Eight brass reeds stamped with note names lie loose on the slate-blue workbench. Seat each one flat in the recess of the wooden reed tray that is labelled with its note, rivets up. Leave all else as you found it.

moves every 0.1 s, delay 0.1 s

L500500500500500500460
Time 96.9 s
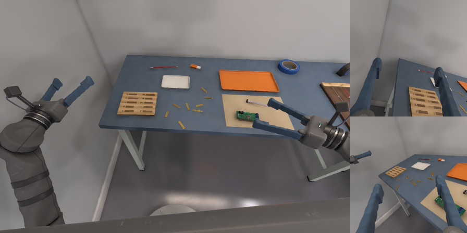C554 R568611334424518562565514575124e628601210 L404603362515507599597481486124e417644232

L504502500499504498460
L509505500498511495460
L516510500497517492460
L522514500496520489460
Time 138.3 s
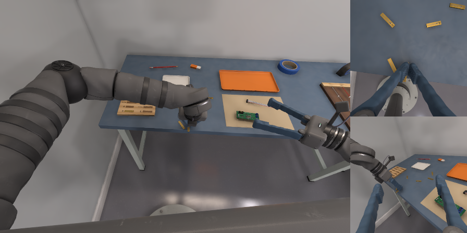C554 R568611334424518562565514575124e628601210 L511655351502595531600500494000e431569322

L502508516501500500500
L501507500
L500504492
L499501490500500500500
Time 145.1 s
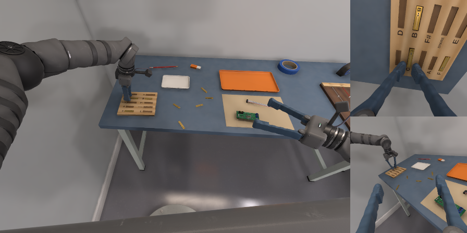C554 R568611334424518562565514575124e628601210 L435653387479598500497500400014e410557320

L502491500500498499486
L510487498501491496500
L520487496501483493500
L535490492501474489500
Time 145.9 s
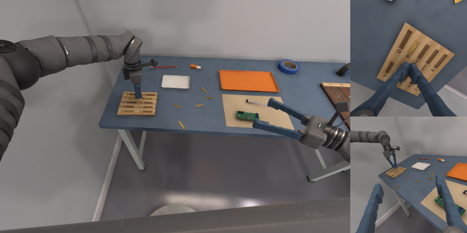C554 R568611334424518562565514575124e628601210 L453648383497600500539501408000e409556319

L557500487508464487500e491515496
L557501486510464488500
L555503486511464489500
L550504488512464490500
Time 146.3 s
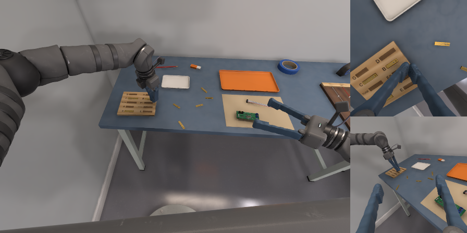C554 R568611334424518562565514575124e628601210 L472648379509599511574501433000e407560318

L544505489512465491500
L534505492512467493500
L524506493510472495500
L514504496507481497500
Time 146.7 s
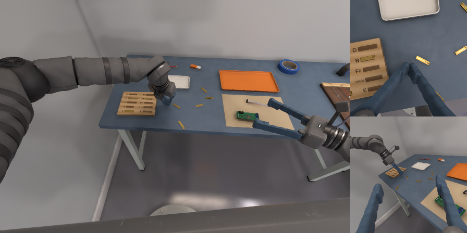C554 R568611334424518562565514575124e628601210 L487650375509595529595501468000e409565319

hold
hold
hold
hold
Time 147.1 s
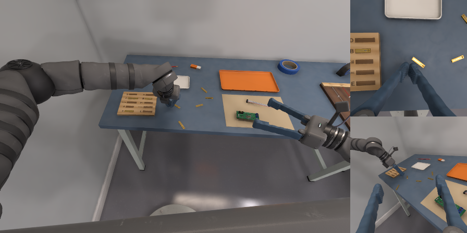C554 R568611334424518562565514575124e628601210 L489651375507594534598500479000e411567319

L509501503
L520502507
L531504510
L535505511
L532507509
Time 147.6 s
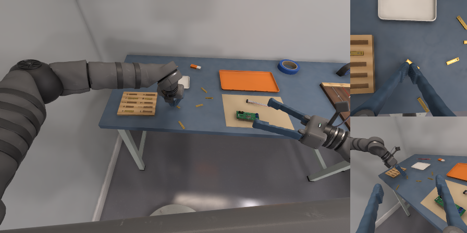C554 R568611334424518563565514575124e628601210 L495651376507594534598500479000e417568320

L525509507
L515512504
L506512501
L498509497
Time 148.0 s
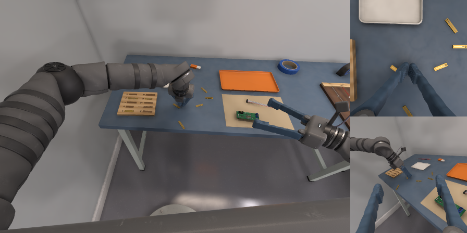C554 R568611334424518562565514575124e628601210 L504654379507594534598500479000e427571321

L493505493
L489502490
L486501489
L484502490499500500500
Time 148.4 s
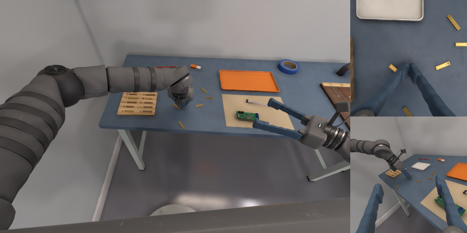C554 R568611334424518562565514575124e627601210 L503656378507593535598500479000e425572321

L482502492
L482502494498500501500
L481502496
L483502498
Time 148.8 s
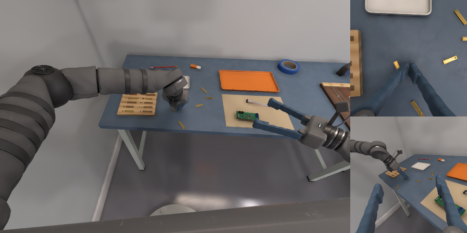C554 R568611334424518562565514575124e628601211 L497656375508594534598499479000e419571320

L486501500
L492496501
L498491500500499500500
L508488493500492500500
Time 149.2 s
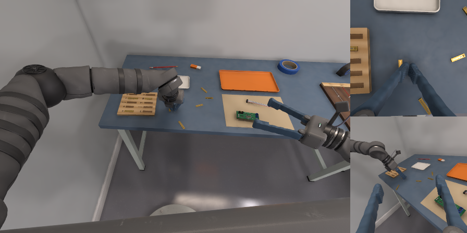C554 R568611334424518562565514575124e628601210 L493656374507594533598500479000e415570319

L515490485501485500500
L513494486501486500500
L507498492
L502499498
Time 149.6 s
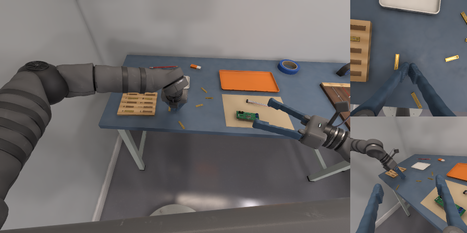C554 R568611334424518562565514575124e627601210 L496653370503594534600500491000e419569320

hold
hold
hold
L494499507
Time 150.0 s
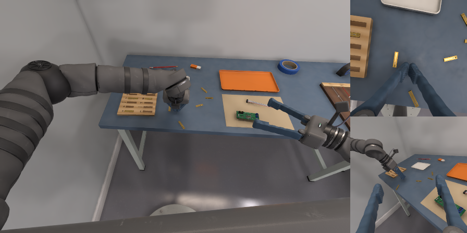C554 R568611334424518562565514575124e628601210 L497653370502594535600500494000e419569321

L487499515
L480499523
L478500526
L480503523
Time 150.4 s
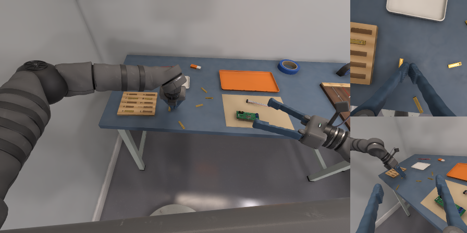C554 R568611334424518562565514575124e628601210 L492652375502594535600500494000e418568320

L484507518
L490512511
L495514504
L498511496500500500500
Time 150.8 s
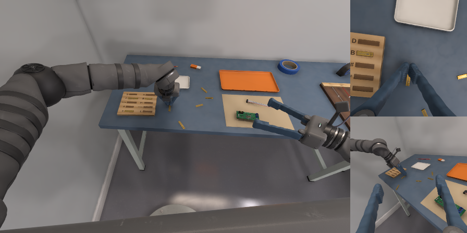C554 R568611334424518563565514575124e628601210 L487655381502594534600500494000e416570320

L499507487
L498507476498500500500
L498507465
L498507456496500501500
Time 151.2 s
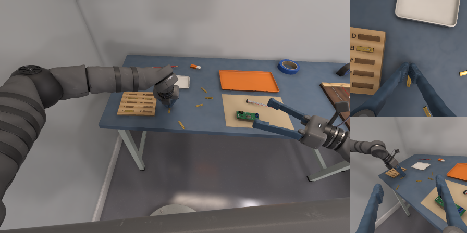C554 R568611334424518562565514575124e628601211 L487656377503594535600499494000e414571319

L497507450
L497507449496500501500
L496507451495499501500
L497507458
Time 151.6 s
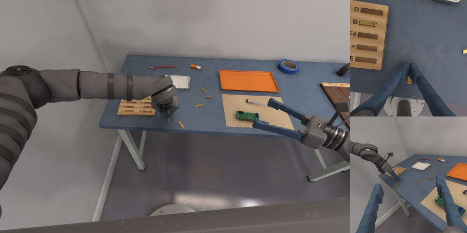C554 R568611334424518562565514575124e628601211 L486656362503595533600499494000e408570318

L497506467497500501500
L498501478
L499495491
L500495514
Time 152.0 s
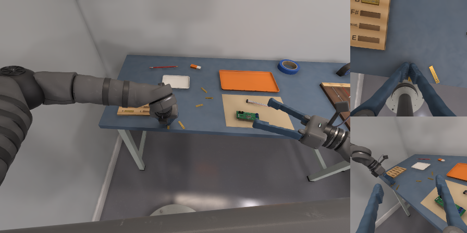C554 R568611334424518562565514575124e628601210 L485656352502595530600500494000e406570317

L501496532501500500500
L501503530
L501507516
L500507498
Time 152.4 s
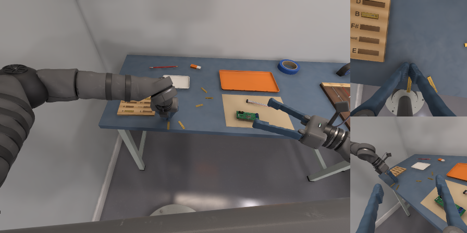C554 R568611334424518563565514575124e628601210 L486655360502595530600500494000e407569317

L499504488500500500500
L499501485
L499500487
L499495492
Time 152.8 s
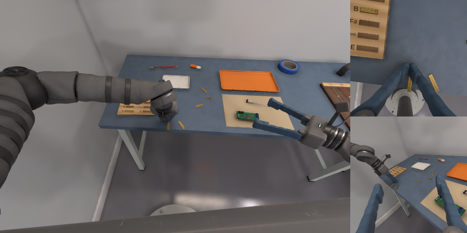C554 R568611334424518562565514575124e628601210 L486657357502595531600500494000e407570317

L500489495498500500520
L500487494494500500500
L501490487489500501500
L501497474484500501500
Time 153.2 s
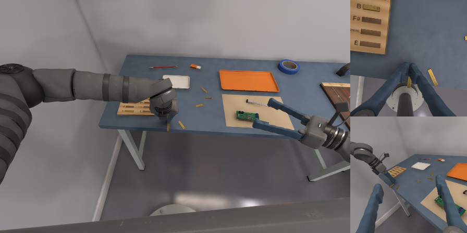C554 R568611334424518562565514575124e628601210 L485653354502596527600500494002e406568317

L502501464482500501500
L503505463482500501500
L502507469484500501500
L501506481489500501500
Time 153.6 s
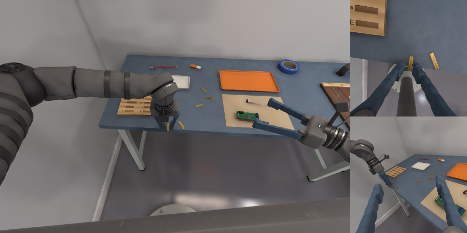C554 R568611334424518562565514575124e628601210 L486654343501600507600500494020e407568318

hold
hold
hold
hold
L501506500
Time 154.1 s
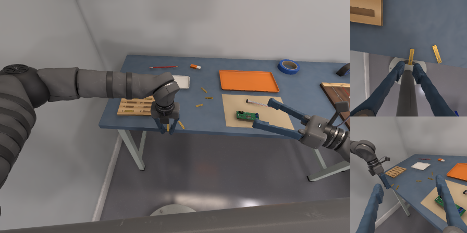C554 R568611334424518562565514575124e628601210 L486655340500600500600500494020e408569318

L502511500
L502512500
L502507501500500500488
hold
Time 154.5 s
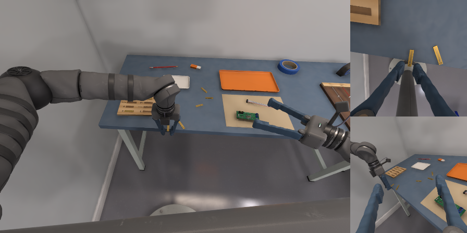C554 R568611334424518562565514575124e628601210 L487658340500600500600500494020e409571318

hold
hold
hold
hold
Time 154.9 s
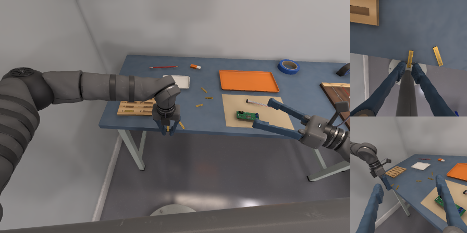C554 R568611334424518562565514575124e628601210 L487658340500600500600500494008e409571318

hold
L500497500
L499494500500502500500
L497488504499510500500
L494484509497519501500
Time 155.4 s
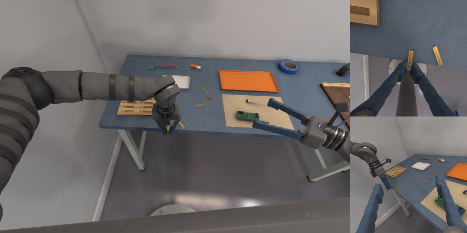C554 R568611334424518562565514575124e628601210 L487658340500600500600500494008e409571318

L487482520496529501500
L480483529495535502500
L473486538494538502500
L469489542494539503500
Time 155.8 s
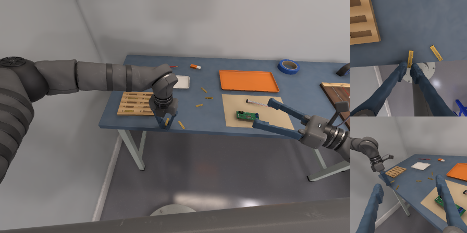C554 R568611334424518562565514575124e628601210 L483652345498600496594500465008e409564319

L466492545495540504500
L464495546496540504500
L464497546497540505500
L464499545497540505500
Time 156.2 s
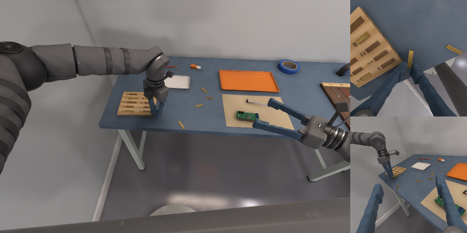C554 R568611334424518563565514575124e628601210 L472649360492599492568500426008e413557320

L466501542498541506500
L469503538499540506500
L477505529500537506500
L483505520500531505500
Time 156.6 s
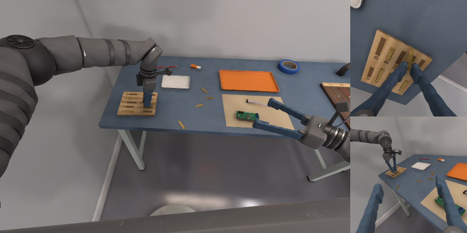C554 R568611334424518563565514575124e628601210 L460649375482598495526499403008e418555322

L491504511500520503500
hold
L499501501501503501500
hold
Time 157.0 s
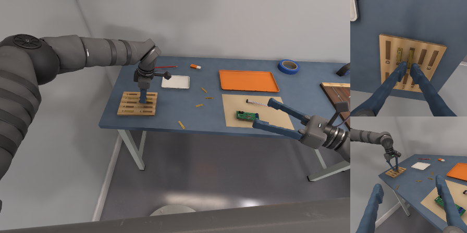C554 R568611334424518562565514575124e628601210 L455651380477597500498500400008e420554322

hold
hold
L500504500500502500500
L500508499500504500500
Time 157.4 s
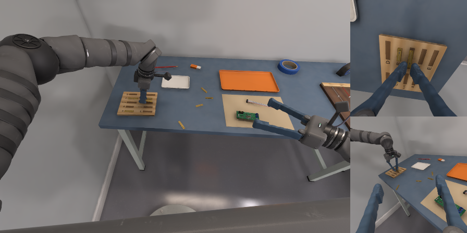C554 R568611334424518562565514575124e628601210 L455651380477597501498500400008e420554322

L500509499
L501505500
L501502500
L502501500500500500506
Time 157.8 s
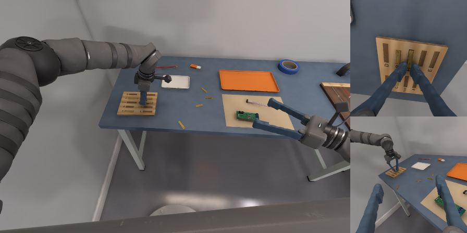C554 R568611334424518562565514575124e628601210 L455653380477597502494500400008e420556322

L501500500
hold
hold
hold
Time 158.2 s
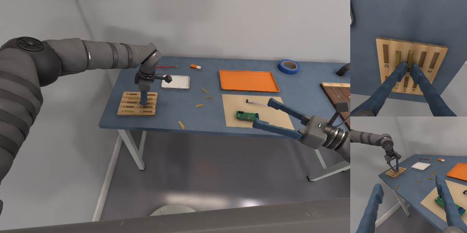C554 R568611334424518562565514575124e628601210 L456653380477597502494500400011e420556322

hold
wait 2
L500496500
L501491499500498499486
L504488498500491497500
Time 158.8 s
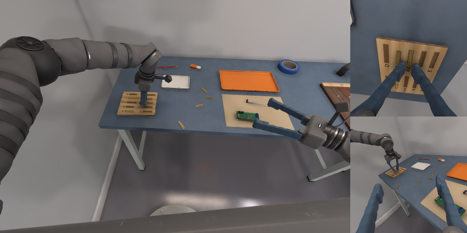C554 R568611334424518562565514575124e628601210 L456653380477597502494500400014e420555322

L509488497500481495500
L518491494500471492500
L525493492501465491500
L529496489502461490500
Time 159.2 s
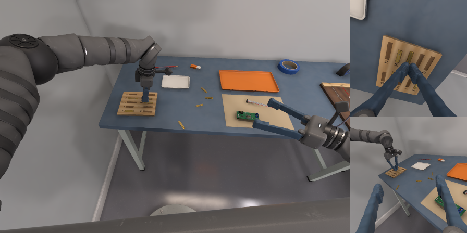C554 R568611334424518562565514575124e628601210 L460649379484599497518500402000e419554322

L530497489504460490500
L530499488505460490500
L530501488506460491500
L531501488507460492500
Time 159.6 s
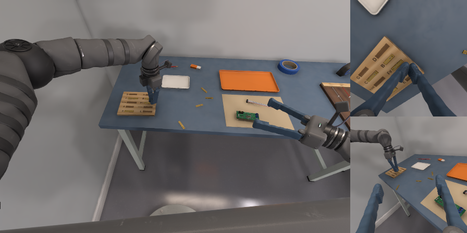C554 R568611334424518562565514575124e628601210 L470648375496600497561500421000e416557321

L530501488508460493500
L529501487509460494500
L528502488510460495500e496513498
L528503487511459496500
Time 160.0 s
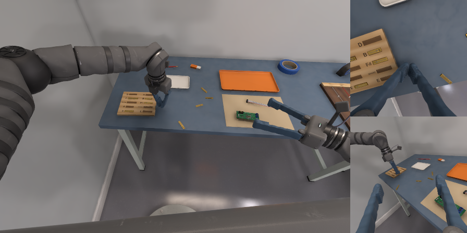C554 R568611334424518562565514575124e628601210 L480648371503600508591501458000e412560320

L527504487511459497500
L525503488511459498500
L520504489510460500500
L515505491509464501500
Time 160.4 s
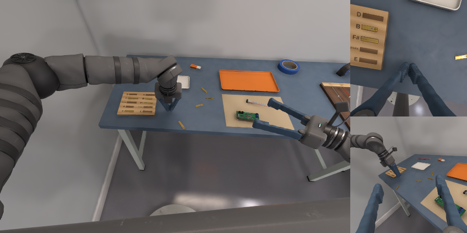C554 R568611334424518562565514575124e628601210 L489649366499598521600500505000e415564320

L510505494508469502500
L505503496506480501500
L502502498503490501500
hold
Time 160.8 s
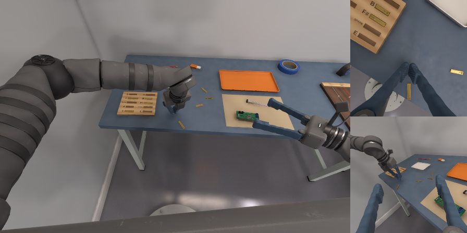C554 R568611334424518562565514575124e627601210 L493651364489595528593499538000e423566322

L500500500
L500500500
hold
L500502494
L501504483
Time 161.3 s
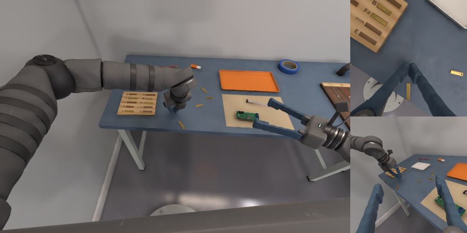C554 R568611334424518562565514575124e628601210 L493651364488595528592500539000e424566322

L502507474
L503509472
L503511478
L502513487
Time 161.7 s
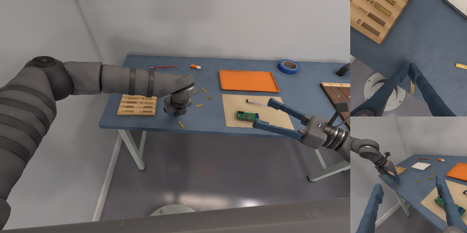C554 R568611334424518562565514575124e628601210 L493653357489595528592500539000e423567321

L504511497500503500500
L508507504500510500500
L513503507500518500500
L516501508501526500500
